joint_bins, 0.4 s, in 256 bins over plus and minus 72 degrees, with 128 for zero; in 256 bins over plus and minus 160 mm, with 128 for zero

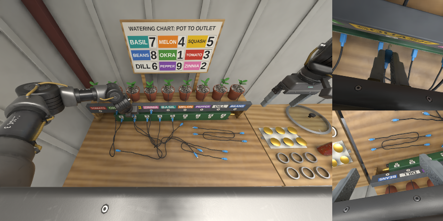R joints -24 132 17 114 -61 28 138, 429 -465 441, 0 0 -100, 0 100 0, 110. L joints 78 32 -104 92 -58 -29 -34, 593 233 146, 36 0 -93, 2 -100 0, 12. Torso joints 912. Base. Head 0 52. Camera 125 0 781, 62 0 -79, 0 -100 0

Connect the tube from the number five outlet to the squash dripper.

128 128 128 128 128 128 128 255 128 127 128 126 128 129 127 0 128 128 128 128 128 128
